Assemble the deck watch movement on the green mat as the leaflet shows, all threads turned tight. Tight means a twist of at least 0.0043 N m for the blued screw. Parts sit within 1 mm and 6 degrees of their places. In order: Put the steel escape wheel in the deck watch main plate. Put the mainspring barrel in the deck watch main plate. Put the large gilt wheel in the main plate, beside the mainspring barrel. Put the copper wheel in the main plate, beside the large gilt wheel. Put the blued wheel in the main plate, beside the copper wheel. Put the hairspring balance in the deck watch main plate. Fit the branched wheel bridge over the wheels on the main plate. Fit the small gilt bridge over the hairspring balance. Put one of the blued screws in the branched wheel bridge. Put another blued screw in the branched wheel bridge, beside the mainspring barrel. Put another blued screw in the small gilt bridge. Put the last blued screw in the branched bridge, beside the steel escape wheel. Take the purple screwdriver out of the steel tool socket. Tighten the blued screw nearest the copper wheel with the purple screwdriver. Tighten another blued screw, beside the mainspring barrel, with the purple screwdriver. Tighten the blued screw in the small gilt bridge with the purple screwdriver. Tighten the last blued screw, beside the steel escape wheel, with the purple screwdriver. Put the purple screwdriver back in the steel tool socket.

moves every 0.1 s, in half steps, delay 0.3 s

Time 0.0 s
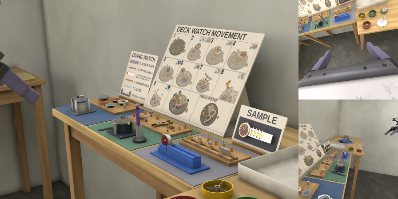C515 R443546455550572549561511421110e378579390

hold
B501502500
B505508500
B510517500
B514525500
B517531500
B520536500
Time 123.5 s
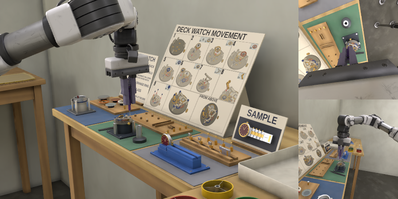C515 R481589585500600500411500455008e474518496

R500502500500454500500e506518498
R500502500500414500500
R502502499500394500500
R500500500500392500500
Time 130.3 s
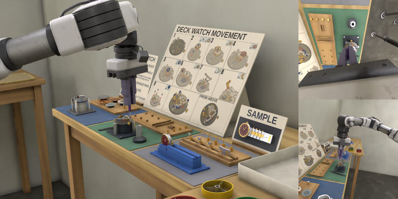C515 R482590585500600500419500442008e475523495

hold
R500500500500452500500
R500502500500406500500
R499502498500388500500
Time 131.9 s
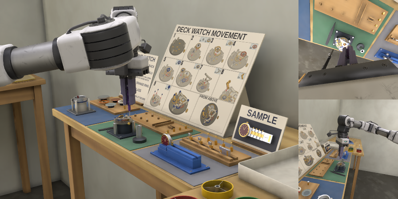C515 R482590585500600500597500476008e478536495

R500500500500392500500
R500504500500432500500
R500508500500484500500e502516499
R500506500500546500500
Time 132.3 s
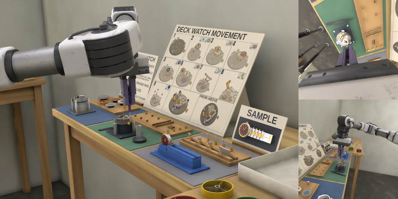C515 R481589585500600500582500557008e479538495

R500506500500594500500
R500506500500618500500
R500506500500624500500
R502506499500626500500
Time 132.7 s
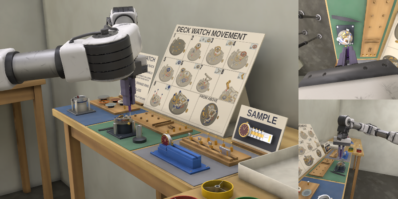C515 R481590585500600500584500554008e479539495

R502506499499626498500
R502506499497624500500e498488501
R502506499497624500500
R502506499499624498500
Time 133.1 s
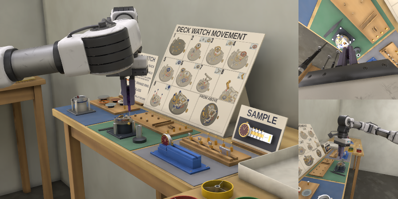C515 R481590586500600501595500468008e478535495

R502506499499626498500
R502506499500626500500
R500506497500624500500e496482501
R499506498499624498500
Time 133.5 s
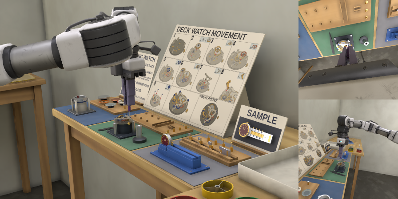C515 R482590586500600500535500406008e477531495

R499506498497624500500
R499506498498624501500
R499504498498616501500e494478502
R499502498498576501500
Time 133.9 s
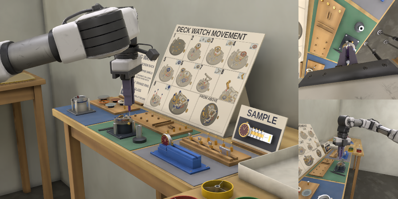C515 R482590585500600501448501415008e476526495

R500498500498522501500
R500498500500458500500
R500498500500406500500
R500500500500384500500
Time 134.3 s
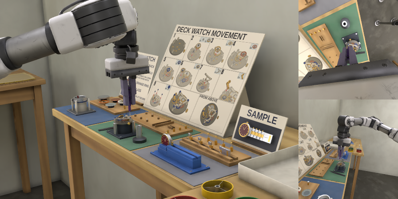C515 R482590585500600500407500464008e475523495

R501500502500380500500
R500500500500378500500
R500500500500378500500
R500500500500378500500
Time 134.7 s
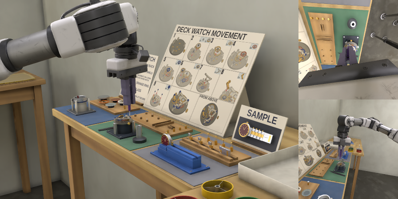C515 R482589585500600500449500414008e476527495

R498502501500378503500e507530502
R500502500498378501500
R500500500501378502500
R499500498501378502500
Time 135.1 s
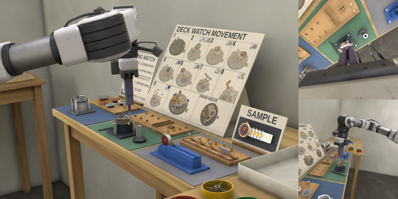C515 R482589585500600500536500407008e478532495

R500500500500378500500
R500500500500378500500
R498502501501386502500
R500504500501428502500
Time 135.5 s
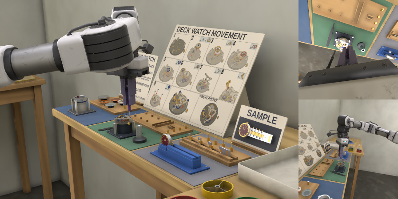C515 R482589585500600500595500470008e478536495

R500506500500482500500
R500506500499546498500
R502506499499594498500e500496503
R502506499500618500500
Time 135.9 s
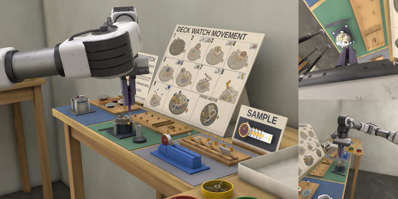C515 R481590586500600501594500534008e479539495

R502506499500624500500
R502506499497626500500
R502506499497624500500
R500506497499624498500
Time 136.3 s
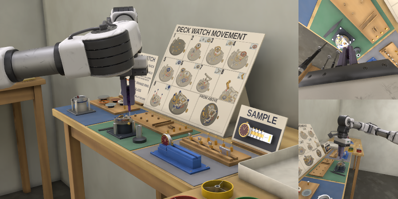C515 R481590586500600501595500468008e478536495

R500506497499624498500e497486500
R500506497500626500500
R500506500500626500500
R500506500498624501500
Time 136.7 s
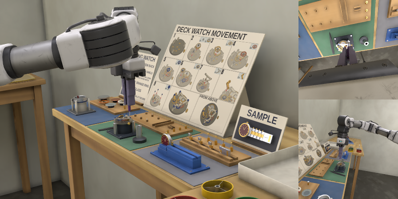C515 R482590585500600500534500406008e477532495

R500506500497624500500
R500506500499624498500
R499504498500616500500e494480500
R499500498500576500500
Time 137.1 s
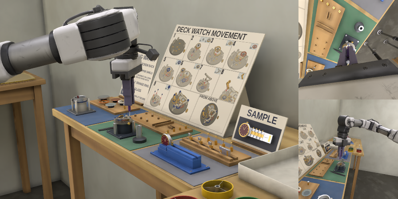C515 R482590585500600500448500415008e476527495

R500496500
hold
R500498500
hold
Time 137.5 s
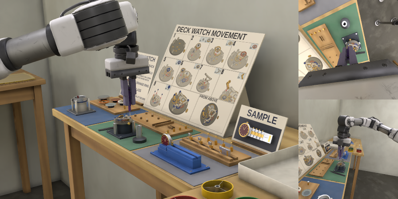C515 R481590585500600500406500465008e475523495

hold
R500500500500456500500
R500502500501410502500
R500502500501392502500
R500500500500390500500
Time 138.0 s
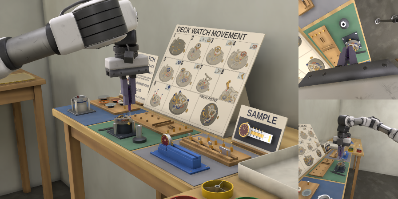C515 R482589585500600500407500462008e476524495

R500500500500390500500
R500500500500390500500
R500502500500390500500
R498502501500390500500e505526503
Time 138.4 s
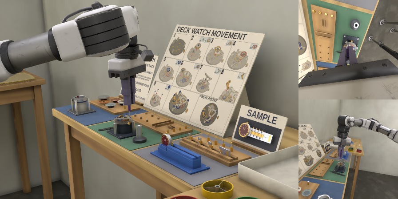C515 R482589585500600500462500408008e477529495

R500500500500390500500
R500500500500390500500
R500500500500390500500
R498500501498390501500
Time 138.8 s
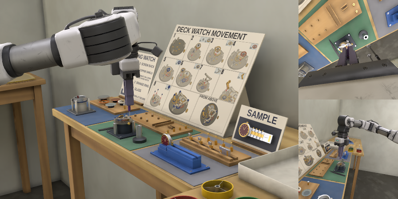C515 R481590585500600500541500409008e478534495

R500500500498390501500
R500500500501388502500
R500500500501388502500
R500502500500398500500
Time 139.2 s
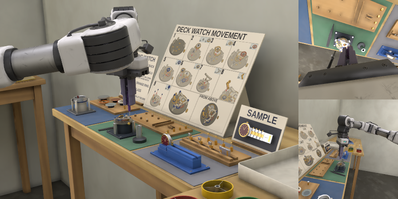C515 R481589585500600499594500466008e478537495

R500504500500436500500
R500506500500484500500
R500506500500546500500e500504497
R500506500500594500500
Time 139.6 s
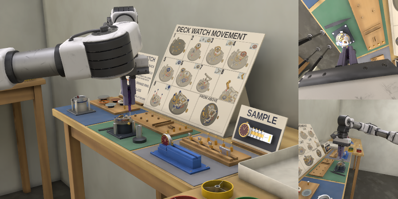C515 R481590586500600500592500540008e479539495

R500506500500618500500
R500506500500624500500
R502506499500626500500
R502506499500624500500e498490501
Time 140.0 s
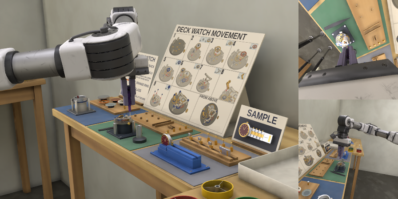C515 R481590586500600500600500501008e478538495

R502506499498624501500
R500506500497624500500
R499506498499626498500
R499506498499626498500
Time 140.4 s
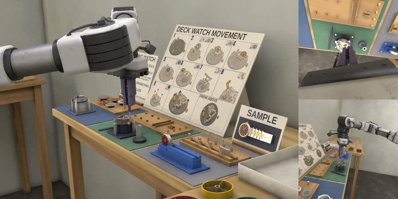C515 R482590586500600501563501423008e478535495

R500506497500624500500e496482498
R500506500498624501500
R500506500498624501500
R499504498498616501500e495480504
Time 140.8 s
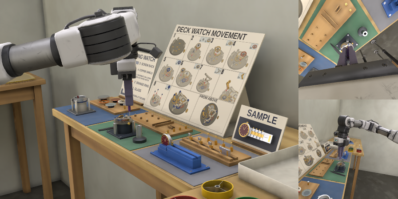C515 R482590585500600501479501402008e477530495

R499502498500576500500
R499498498500522500500
R500498500498458501500
R500498500498406501500
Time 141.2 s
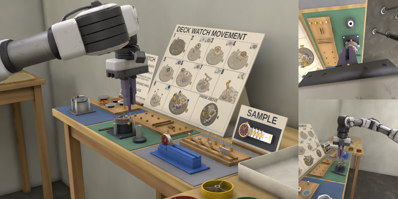C515 R482590585500600500413500450008e476526495

R500500500500384500500
R500500500500378500500
R500500500500378500500
R500502503501378502500
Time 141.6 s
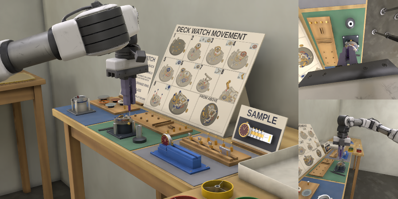C515 R482590585499600500440499420008e477529495

R500502500501378502500
R500500500500378500500e504524499
R500498500500378500500
R498500501500378500500
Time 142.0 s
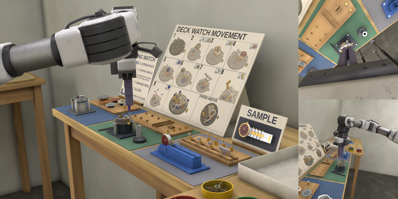C515 R482590585500600500525500403008e478533495

R500500500501378502500
R499502498500378503500
R500502500498378501500
R500500500500386500500
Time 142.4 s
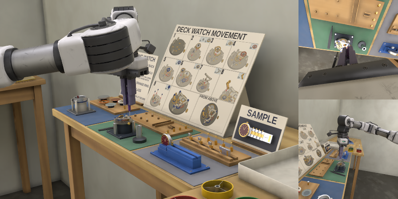C515 R481589586500600500591500459008e478537495

R500504500500428500500
R500508500500482500500
R500506500500546500500e500506497
R500506500500596500500
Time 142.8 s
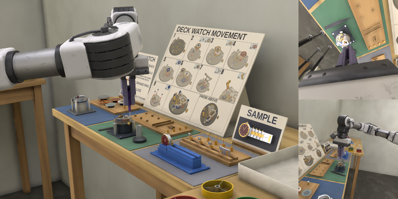C515 R481590585500600500592500540008e479540495

R500506500500618500500
R500506500500624500500
R500506500500624500500
R502506499499624498500e499490498
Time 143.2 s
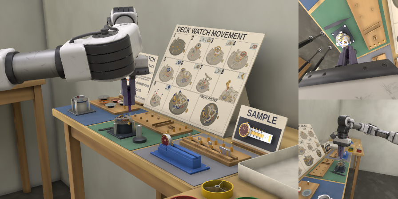C515 R481590585500600500600500501008e479539495

R502506499499626498500
R502506499499626498500
R502506499500624500500
R502506499500624500500
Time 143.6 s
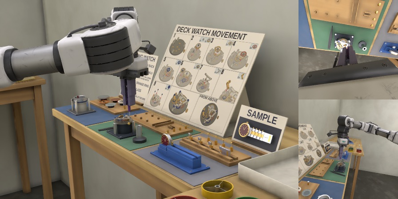C515 R481590586500600500563500423008e478536495

R502506499497624500500
R500506497497626500500e497482503
R499506498499626498500
R499504498499616498500
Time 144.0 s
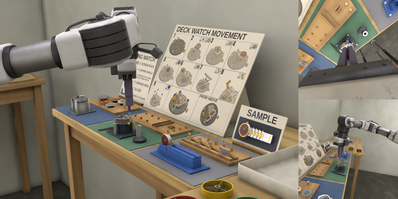C515 R482590585500600501479501402008e477531495

R499500498498574501500
R500496500498530501500
hold
hold
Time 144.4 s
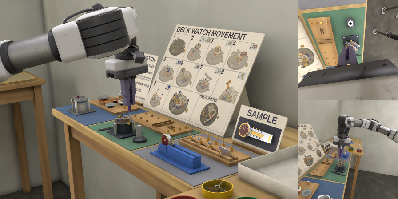C515 R481590585500600500413500450008e476527495

hold
R500502500501454502500
R500502500501406502500
R500502500500388500500
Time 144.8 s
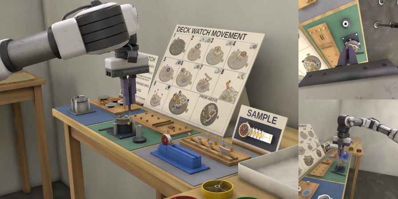C515 R482589585500600500410500455008e476526495

R500500500500388500500
R500500500500386500500e505526503
R500500500500386500500
R500500500500386500500
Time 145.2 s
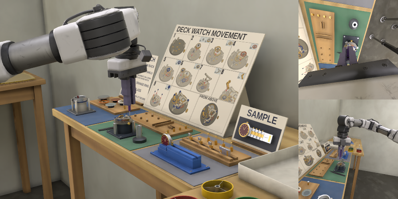C515 R482590585500600500455500411008e477530495

R500500500500386500500
R500502500501386502500
R498500501500386503500
R500500500500386500500
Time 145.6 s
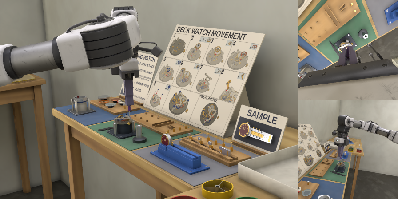C515 R482589585500600500536500407008e478535495

R500500500500386500500
R500500500501388502500
R500500500501388502500e503522503
R499502498500386500500
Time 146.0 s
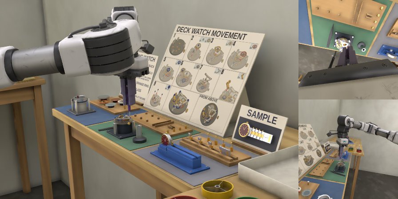C515 R481590585500600500594500465008e478538495

R499502498500392500500
R500504500500432500500
R500506500498482501500
R501506502498534501500
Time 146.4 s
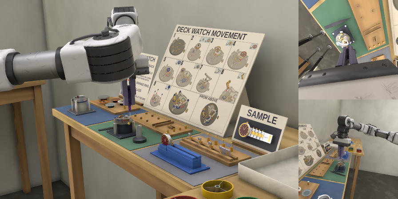C515 R481590585500600500589500545008e479541495

R500506500500572500500
R500506500500590497500
R500506500499594498500
R503506500500594500500e500498503
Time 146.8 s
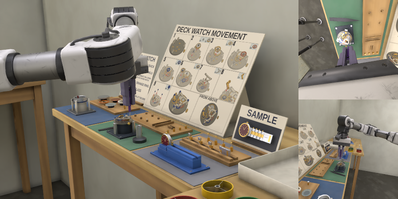C515 R481590585499600500588501547008e479541496

R502506499500594500500
R502506499500594500500
R502506499499588498500
R500506500499558498500
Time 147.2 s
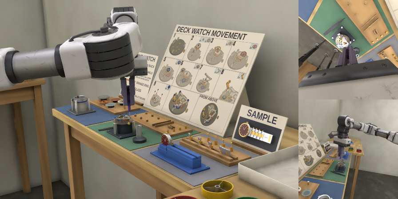C515 R481590586500600500599500483008e479539495

R500506500
R500502500
R500498500
hold
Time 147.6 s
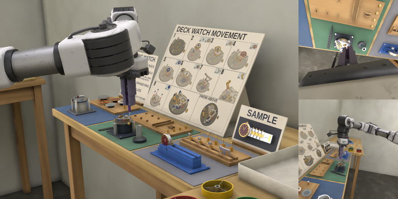C515 R482590585500600500578500438008e478537495

hold
R500498500
hold
R500498500500498500500
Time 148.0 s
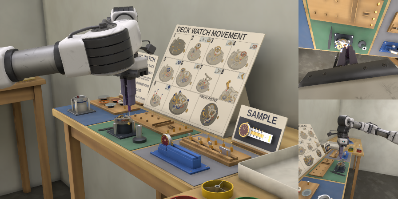C515 R482590585500600500578500437008e478537495

R497496505501480502500
R495490512501460502500
R493492522500438500500
R490494528500422500500
